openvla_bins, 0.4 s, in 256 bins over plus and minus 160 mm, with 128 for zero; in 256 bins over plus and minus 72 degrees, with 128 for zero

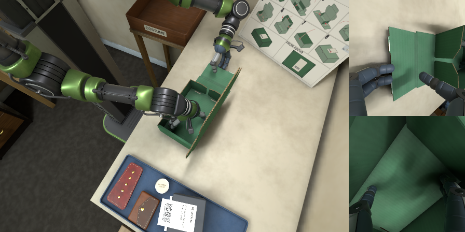R 59 28 728, 9 39 92, -97 23 0, 126, tips 0 -74 146, 12 76 146, -12 77 146. L 199 -206 790, -3 79 61, -62 46 -63, 46, tips 0 31 130, 12 -31 130, -12 -33 128. Base. Camera 706, -9 -37 -93

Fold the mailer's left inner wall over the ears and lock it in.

128 128 128 128 128 128 239 128 128 128 128 127 128 128 126 128 128 128 128 128 128 128 57 128 128 128 128 128 128 128 130 129 128 128 128
